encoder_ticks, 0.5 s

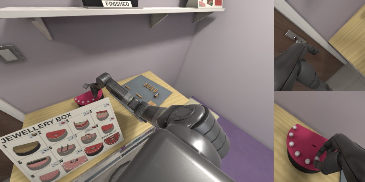R joints 39 16 -14 84 25 -75 21, 614 -198 108, 5 24 -97, 100 -5 4, 2, tips 15 35 124, 16 59 125, 6 45 63, -10 43 56, -22 42 50. L joints 86 40 -57 45 82 -74 -27, 658 378 281, -1 0 -100, -89 45 1, 96, tips 15 13 123, 23 -104 125, 6 -106 126, -10 -40 66, -21 -39 59. Torso joints 313. Base. Head -47 43. Camera 63 -60 628, 47 -54 -70, -73 -68 2
2487,2235,1885,3001,2333,1200,2283,2,15,35,124,16,59,125,6,45,63,-10,43,56,-22,42,50,3026,2502,1397,2561,2978,1203,1746,96,15,13,123,23,-104,125,6,-106,126,-10,-40,66,-21,-39,59,313,0,0,2048,1510,2540

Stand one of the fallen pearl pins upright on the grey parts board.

2372,2204,1998,3081,2333,1315,2407,0,16,42,121,17,53,123,6,46,63,-10,43,56,-22,41,51,3026,2501,1397,2560,2978,1203,1745,96,15,13,123,23,-105,125,6,-106,126,-10,-40,66,-21,-39,59,313,0,0,2048,1510,2540
